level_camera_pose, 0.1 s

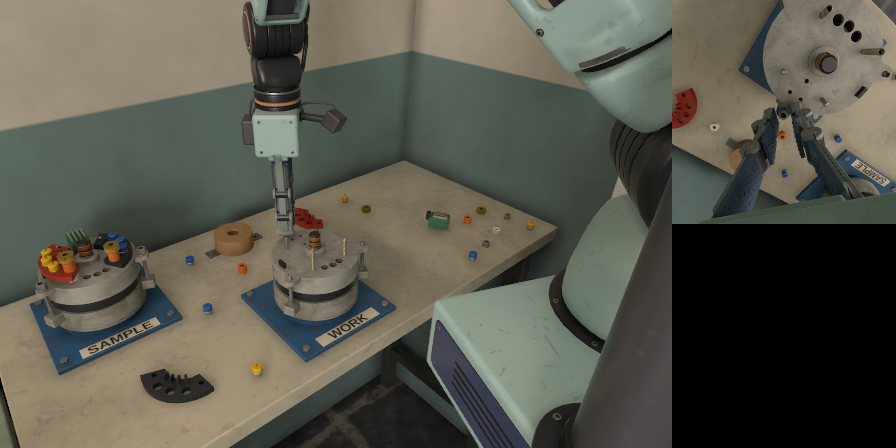R -79 388 661, 0 100 0, 0 0 -100, 18. Base. Camera 513, 0 52 86, 100 0 0
R480597415500600500500500400018 B500500500

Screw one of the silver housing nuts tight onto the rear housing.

R480597415501600500547500412018
